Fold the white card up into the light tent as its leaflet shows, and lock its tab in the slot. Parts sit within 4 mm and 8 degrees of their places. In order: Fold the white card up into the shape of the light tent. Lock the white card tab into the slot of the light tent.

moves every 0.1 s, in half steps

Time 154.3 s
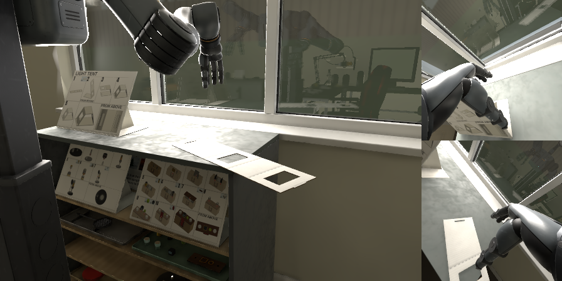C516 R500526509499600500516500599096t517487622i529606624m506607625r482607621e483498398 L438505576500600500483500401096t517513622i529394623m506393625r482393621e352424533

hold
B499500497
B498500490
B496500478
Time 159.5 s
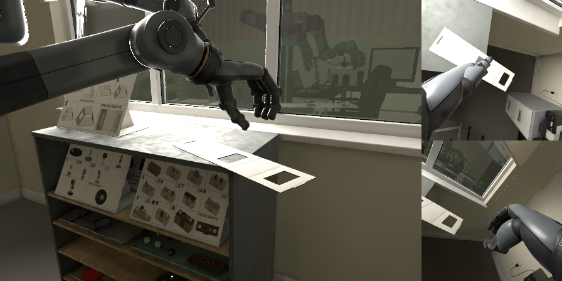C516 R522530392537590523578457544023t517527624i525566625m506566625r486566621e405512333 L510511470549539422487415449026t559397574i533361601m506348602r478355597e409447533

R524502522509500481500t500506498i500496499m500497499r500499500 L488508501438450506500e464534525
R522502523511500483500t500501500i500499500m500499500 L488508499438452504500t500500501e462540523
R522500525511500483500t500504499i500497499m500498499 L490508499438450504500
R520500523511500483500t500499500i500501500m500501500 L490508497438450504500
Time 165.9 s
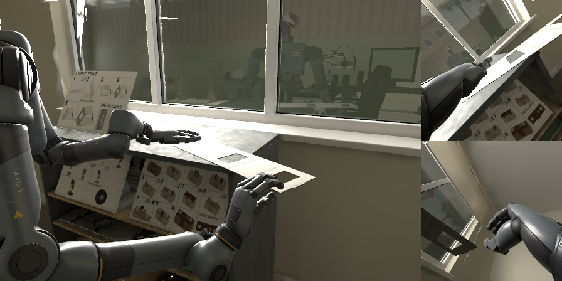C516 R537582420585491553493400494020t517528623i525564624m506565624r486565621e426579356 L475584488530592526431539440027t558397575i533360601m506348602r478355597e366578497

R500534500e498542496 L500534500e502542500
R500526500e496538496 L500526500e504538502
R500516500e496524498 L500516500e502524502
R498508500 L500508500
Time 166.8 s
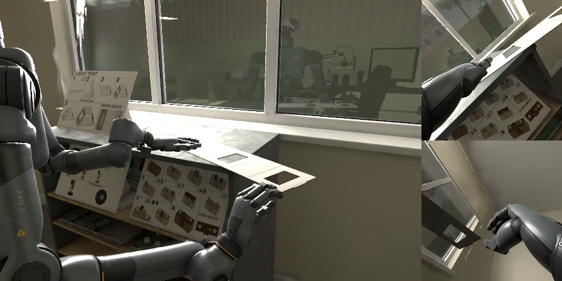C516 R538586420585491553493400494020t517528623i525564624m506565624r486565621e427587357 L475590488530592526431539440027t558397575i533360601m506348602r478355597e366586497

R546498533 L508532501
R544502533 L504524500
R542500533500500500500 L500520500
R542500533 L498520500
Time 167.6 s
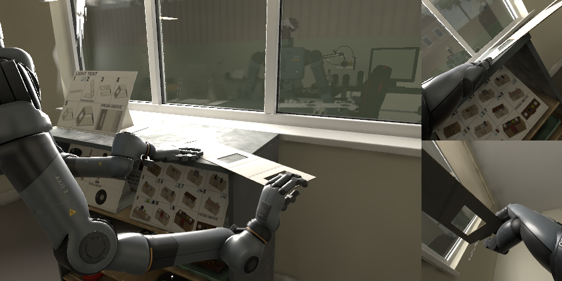C516 R555586434584491553493400495020t517528623i525564624m506565624r486565621e445584371 L476599488531591526431541440029t558397574i533357596m506346600r478355596e364586496

R502502500 Li500499498
Lr500500499
Li500500499
Li500500499m500502503r500501500
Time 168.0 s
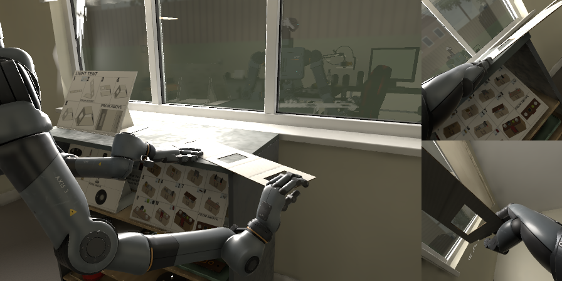C516 R555586434584491553493400495020t517528623i525564624m506565624r486565621e445584371 L476599488531591527431541440029t558397575i533356596m506346600r478355597e364586496

Li500500499m500503503
Li500500498m500503503r500501501
R502502500 Li500500498r500500499
Li500499497r500501500
Li500498495m500503503r500500499
R500502502 Li500497494r500501500
Li500497494m500503504r500500498
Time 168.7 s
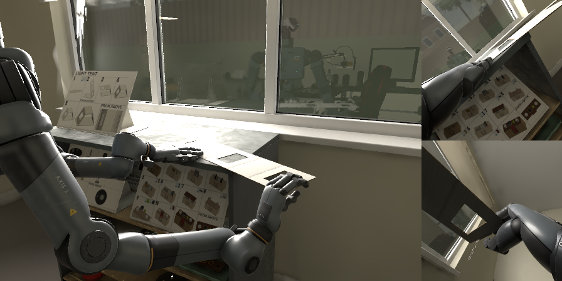C516 R555586434584491553493400495020t517528623i525564624m506565624r486565621e445584371 L476599489531591527431541440029t558397574i533356595m506347600r478356597e364586496

R500500504t500503500i500496500m500496500r500494500 Li500497493r500501499
R501500508 L500508500i500498497r500500497
R501500510t500503500i500496500m500496500r501494500 Li500502502r500499496
Rt500503500i500496500m500496500r501494500 Li499504505r500499496
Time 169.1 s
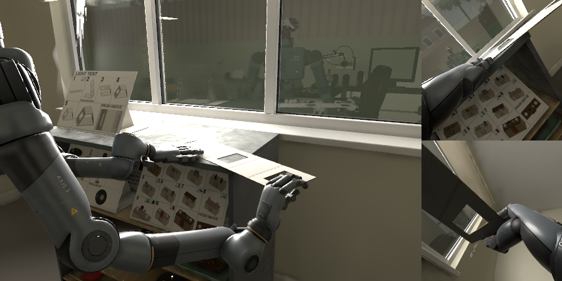C516 R555586435584491553493400495013t517531623i525561624m506561624r486560621e445584372 L476599489531591527431541440031t558397574i534354592m506345600r478355594e364586496

Ri500496500m500496500r501494500 Lm500505506r500499500
Rt500503500i500496500m500495500r501494500 Li500501502r500499500
R500502500494500496500t500503500i500496500m500495500 Li500501502r500502505
R500502500485500487500t500503500i500496500m500495500 Lm500506506
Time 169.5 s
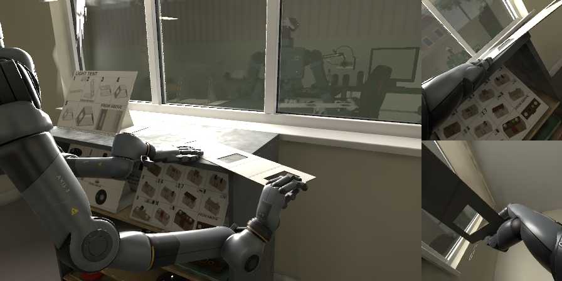C516 R555586435584491553492400497005t517534623i524556625m506556624r487552621e446584371 L476599488531591527431541440030t558397574i534356595m506346600r478354594e364586496

R502500500477500482500t500503500i500495500m500495500 Li500502502
R502500502475500482500t500503500m500497500 Li500502502
R502500502473500480500t500504499i500497499r500496500 Li500502503
R502502500473500480500t502517494i499491496m500497498 Li500502503m500505506
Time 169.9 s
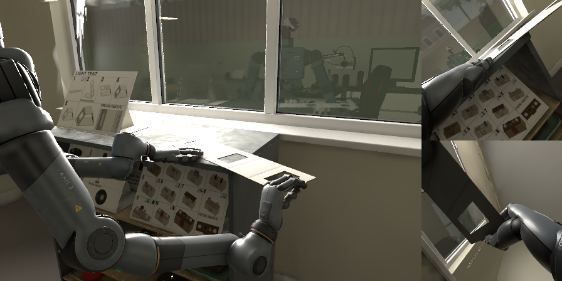C516 R555586435583489555478404515000t517536624i524554625m506551625r487551622e449582369 L476599489531591527431541440029t558397574i533356595m506347600r478355596e364586496

R502500500479498485500t503527488i499484492m500494496 Lm500506506
Rt503529486i498481491m500494496 Li500502502m500506507r500502502
R500502502498500498500t503527487i498478489m500494497
Rt503525488i498477489 Li500501501
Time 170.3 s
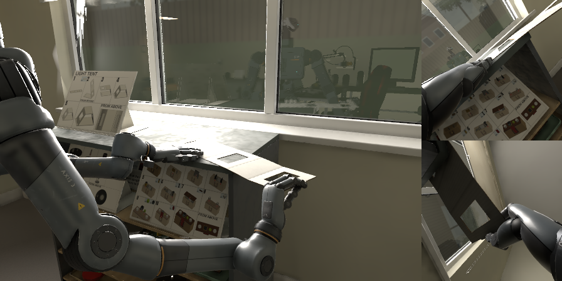C516 R556586435582489556471407523000t518540622i524556625m506547622r487548621e451580367 L476599489531591527431541440029t558397574i533357596m506347601r478356597e364586496

Li500502502
hold
R500500502492500495500 Li500503503
R500500500479500485500
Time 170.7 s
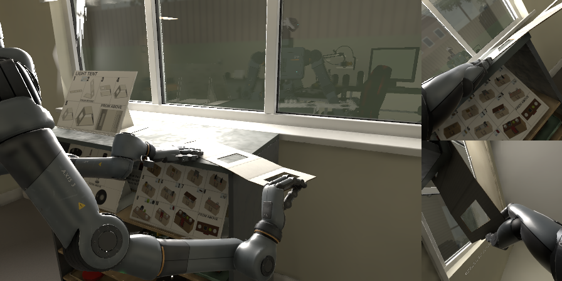C516 R555586435582488556469409527000t518540622i524556625m506546622r487548621e452580367 L476599489531591527431541440029t558397574i533357596m506347601r478356597e364586496

R500500500473500480500
R500502500468500478500 Lm500506506
R500502502468500476500
R502502502468498476500
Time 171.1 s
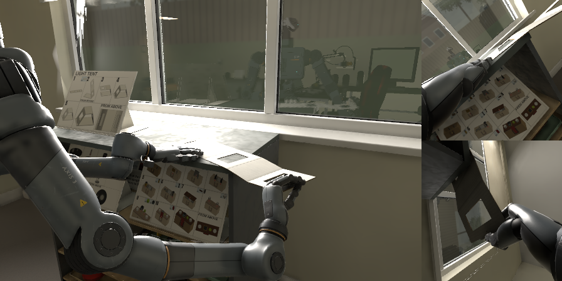C516 R555586435580487559455423545000t519539622i524557626m506545621r487548621e454578363 L476599489531591527431541440028t558397574i533357596m506347601r478356597e364586496

R502500502475498482500 Lr500501502
hold
hold
Lr500503503
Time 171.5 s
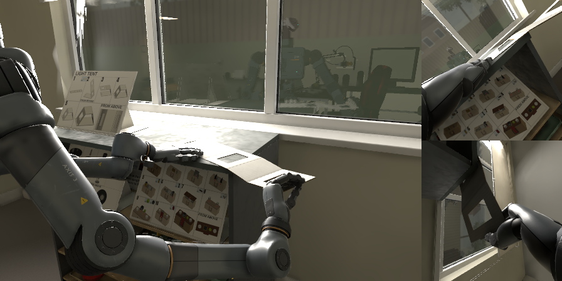C516 R556586435579488560450430551000t519539623i524557626m506544621r487548621e456576360 L476599489531591527431541440028t558397574i533357596m506347601r478356597e364586496

R500502500498500498500 Lr500504504
R500502500494500494500t500526488i498475489m500499499 Lr500503503
R500502502485500489500 Lr500501500
R500500502481500485500
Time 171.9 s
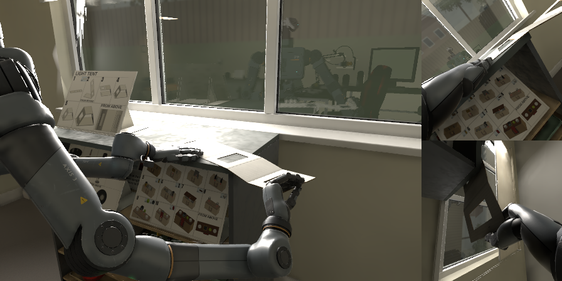C516 R556587435579488560448435556000t518539623i524556626m506545621r487548621e456576359 L476599489531591527431541440028t558397574i533357596m506347602r478356597e364586496

R500500500479500483500
R500500502483498485500t504525488i499485493m500497499r500503500
Lr500500501
Rt504521490i499485493
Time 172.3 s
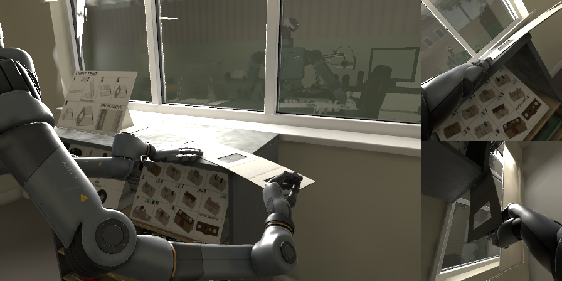C516 R555587435578488562443445561000t516545621i524551625m506547622r487550621e458574357 L476599489531591527432541440028t558397574i533357596m506347602r478356597e364586496

Rt504523489i499483492 Lm500505506r500502502
Rt505524487i499482491 Lr500501501
R500502498504500504500t504521490i499485493m500497499r500502500 Lr500501501
R500504494515500511500t502507497i500496497m500505501r499506500 Lm500505505
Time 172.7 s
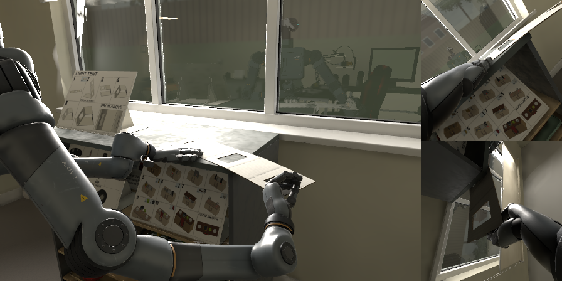C516 R555587435578488562444443559000t516544621i524551625m506547622r487552621e458574357 L476599489531591527432541440028t558397574i533357596m506347602r478356597e364586496

R501508492521500517500t501491501i501507499m500511502r499510500 Lm500504504
R501508492523500518500t500485502i501512500m500516502r499507499
R499508492525502520500t500485502i501511501m500513502r499508500 Lm500505505
R497510492527502520500t500492501 Li500502503
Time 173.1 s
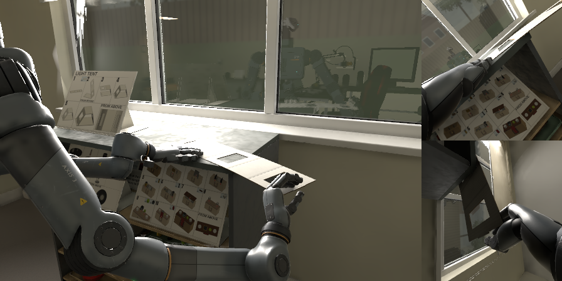C516 R555588433580488559454425547016t517531623i525563625m506563624r486562621e455577360 L476599489531591527432541440028t558397574i533357596m506347601r478356597e364586496

R496512494530500522500i500502500
R496512496530500522500r500501500
R476510502521500517500 Li500501501
R443502512
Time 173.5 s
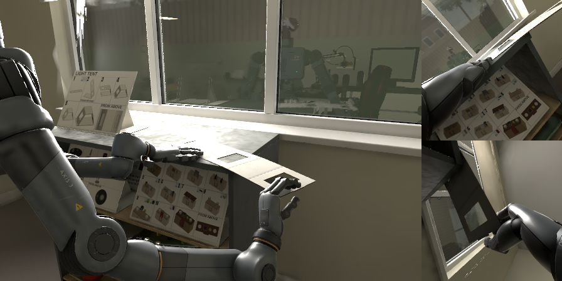C516 R551590433581489557464412533018t517530623i525564624m506564624r486564621e451580364 L476599489531591527432541440028t558397574i533357596m506347601r478356597e364586496

R431482521498504498500
R442456532491508489500e446516468 Li500502502
R457436541487510485500
R465428543483510483500
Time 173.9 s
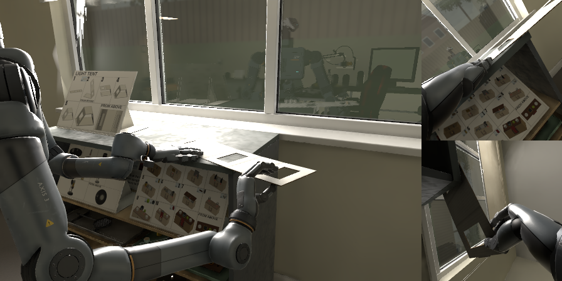C516 R539580439584486553460418541018t517530623i525564624m506564624r486564621e439584357 L476599489531591527432541440028t558397574i533357596m506347601r478356597e364586496

R467426542483510481500 Lr500501502
R465426545483510481500
R465426545485510483500 Li500502503
R467426544485510483500 Lm500505506r500501501
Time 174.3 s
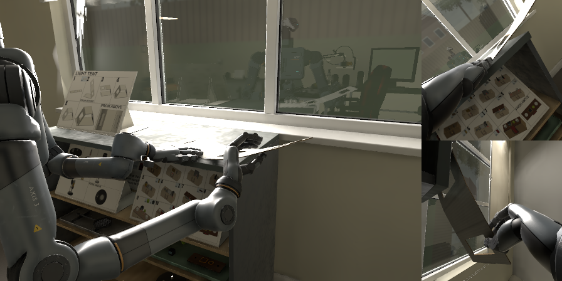C516 R532563448586482548454430554018t517529623i525564624m506564624r486564621e433586357 L476599489531591527432541440029t558397574i533357596m506347601r478355597e364586496

R474444534487508487500 Li500502502
R487472517493504492500 Li499504505
Li499504504r500502501
Li499503502r500501500
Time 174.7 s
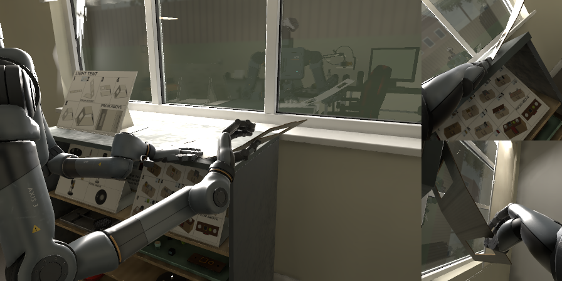C516 R529557451586479546453435559018t517529623i525564624m506564624r486564621e431586358 L476598489532591527432542440027t558397574i533358598m506348603r478357599e364586496

Rt500501500 Li500501501r500500499
R497490508494500494500t500499500i500496500m500495500r500495500 Lm500503504
R488472523483498485500 L500512500496500506500i500500499r500499498
R480458533475496480500i500496500m500495500r500494500 Li500500499m500504505r500499498
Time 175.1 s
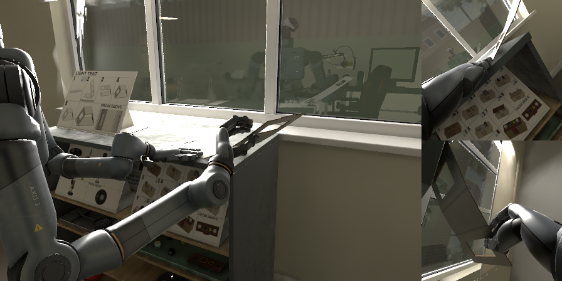C516 R527553454584477549448443564016t516527624i525561624m506560624r486560621e433585357 L476598489532591528432542440028t558397574i533358598m506348603r478357599e364586496

R477452538470498478500i500496500m500495500r501494500 Li500500499m500503503r500499497
R475454538470498476500i500496500m500495500r501494500 Li500500498m500507507r500499497
R473458540470498476500i500495500m500495500r501494500 Li500500498m500503502r500498496
R473460540470498478500i500495500m500495500 Li500500497m500504504r500497494
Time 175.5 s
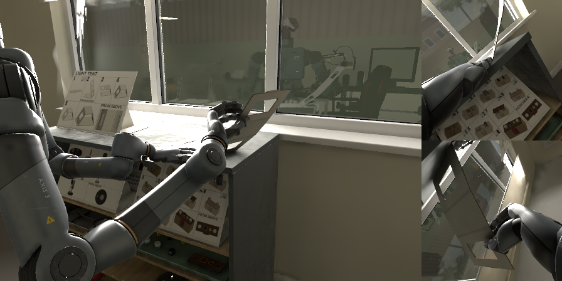C516 R521543463580474555439469573011t516527623i524555625m506554625r487553621e442581352 L476598489531591528432542440028t558397574i533358598m506348602r478356598e364586496

R473462540470498478500i500495500 Li500499496m500502502r500497493
R471464542470498478500t501509499i500497499m500499499r500497500 Li500501498r500497494
R467466546470498478500t502519495i499493496m500497498 Li500498496r500501501
R465470549470500478500t503528489i499488493m500495496 Li500500499r500502504
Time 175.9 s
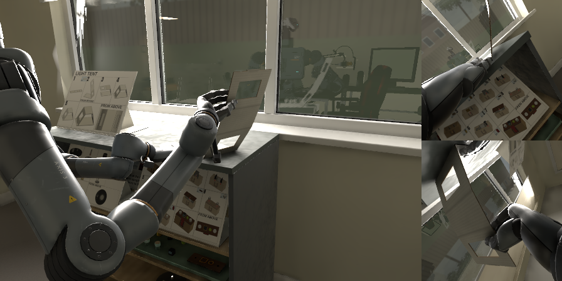C516 R514536472575474561436496577000t517535622i524552623m506550623r487550621e456571347 L476599489531591527431541440030t558397574i534356592m506346600r478354594e364586496

R463476549470500478500t502519493i499490495m500496498 Li500499499m500505505
R461478551468498478500 Li500498500r500501503
R462482553468498478500t503518493i499488494m500496498 Li500498500r500500501
R462486553470498478500t504521491i499486493m500495497 Li500501503m500505506r500502502
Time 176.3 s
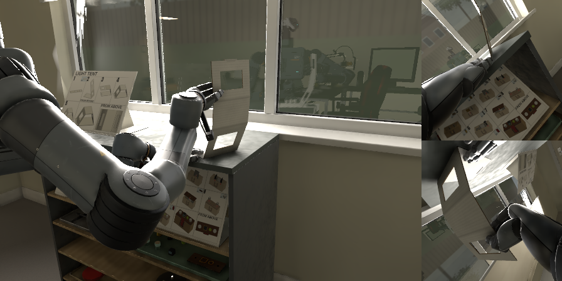C516 R506531483571476566438524575000t516536622i524551623m506550623r487549621e473553347 L476599489531591527431541440030t558397574i534354592m506346600r478355596e364586496

R460490553470498478500t504522490m500494497 Li500503505r500504504
R460492553470500478500t504525489i499483492m500492496r500498500e561394542 Lm500506506r501505505
R462498553470500478500e550402553 Li500502502r500501500
R462502553468500478500m500491496e542404559 Li500499499m500505505r500500499
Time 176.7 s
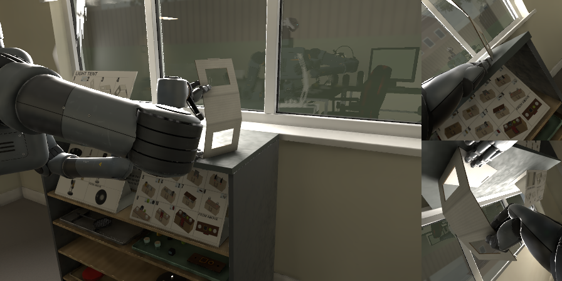C516 R497530495567479571445550567000t516536622i524551623m506549623r487548622e486532356 L476598489531591528432541440028t558397574i533357597m506348602r478357599e364586496

R464506553468500478500e533414568 Li500501500m500504505r500499498
R463510551468498478500e523426575 Li500500499
R463514551468498478500e517432577 Li500499499r500500498
R465518549468500478500 Li500501500r500500498
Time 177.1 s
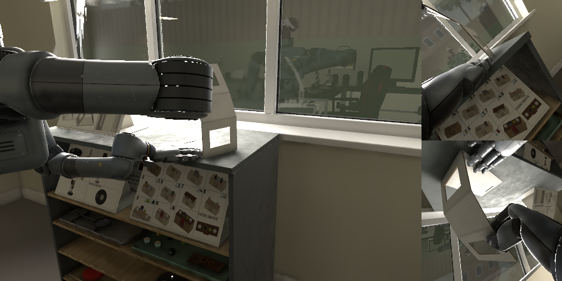C516 R488533506564484576455572552000t516536622i524551623m506549623r487548622e492516371 L476599489531591528431541440029t558397574i534356595m506347601r478356598e364586496

R465520549468500478500 Li500501501r500500497
R465522547471500480500
R467524546471500480500 Li500501502
R474520536477500484500 Lr500498495
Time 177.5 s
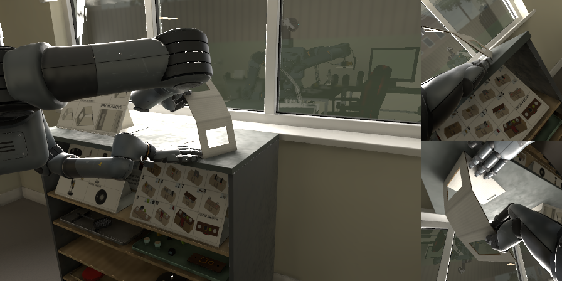C516 R481538515562491578469588535000t517536622i524551623m506548623r487548621e491505389 L476599489531591527431541440029t558397574i533356595m506347601r478356595e364586496

R487510517487500491500 Lr500499500
R498502504 Li500501501r500498500
Lr500501504
Lm500506506r500502504
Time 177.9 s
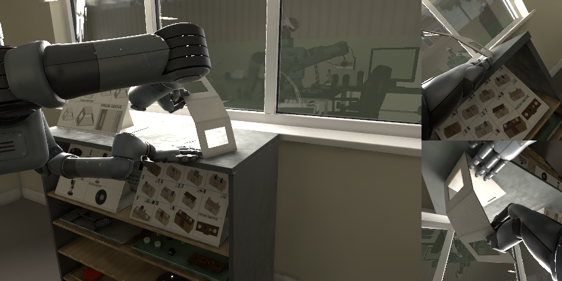C516 R480539516562492578471590532000t517536622i524551623m506548623r487547621e490503393 L476599489531591527431541440029t558397574i533356595m506347601r478354595e364586496

Li500502502r500502503
Lr500501501
R502500502
Li500502502
hold
Li500502503r500501501
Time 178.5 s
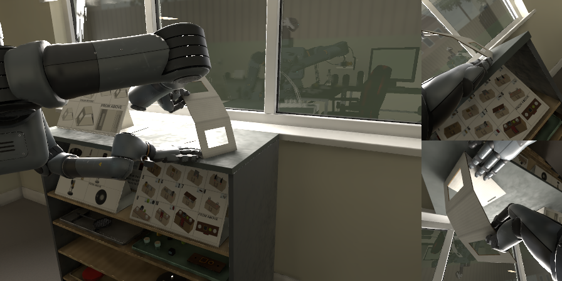C516 R480539516562492578470590532000t517536622i524551623m506548623r487547621e490503393 L476599489531591527431541440029t558397574i533357596m506347601r478355596e364586496

Lm500506507
hold
Re502528500 Li500502502
Re504562498 Li500501501r500501501
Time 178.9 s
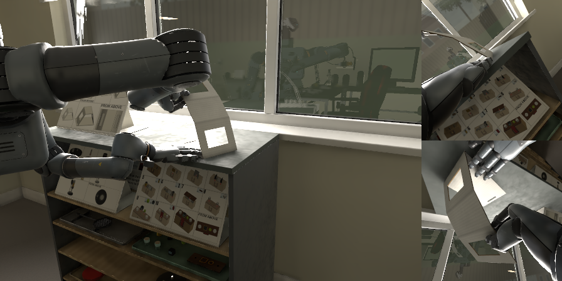C516 R480539516562492578470590532000t517536622i524551623m506548623r487547621e491505393 L476599489531591527431541440029t558397574i533357596m506347601r478356597e364586496

Re504580496
Re500584494 Li500502502
Re494586498 Lm500506506r500501502
R502502502e488584503 Li500503502
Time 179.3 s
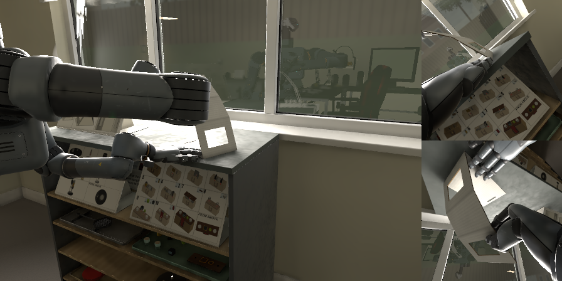C516 R480538517561492579470590532000t517536622i524551623m506548623r487547621e491523392 L476599489531591527432541440029t558397574i533357596m506347601r478355597e364586496

Re482582505 Li500503503
R502504500t504525490m500491495e477580510 Lr500500499
R500510504489502493500e483544519 Lr500500499
R495516510479500483500e492498533 Li500503504r500501500
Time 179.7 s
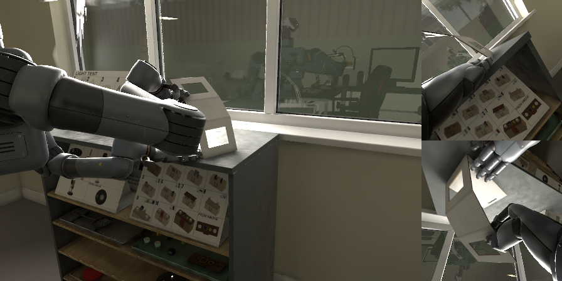C516 R480539517561494579474592528000t517536622i524551623m506548623r487547621e487537394 L476599489531591527431541440028t558397574i533357596m506347601r478356596e364586496

R491520515472500478500 Lr500501501
R493522515470500478500 Li500503503r500500501
R493520513470500478500
R495518510470500478500
